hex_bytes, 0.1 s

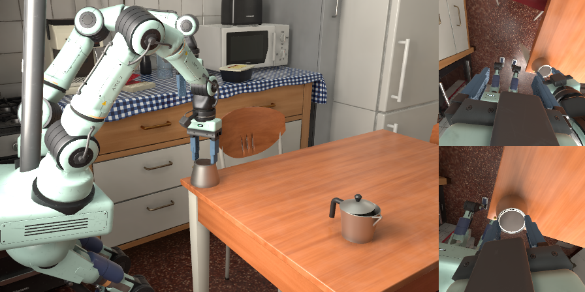R -46 453 1195, 0 100 0, 90 0 -44, 54. L -99 295 1353, 0 100 0, 56 0 -83, 94. Camera 1291, 0 33 94, 100 0 0

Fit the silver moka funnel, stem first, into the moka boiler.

8057FF72F80080080006C800800800800800800000
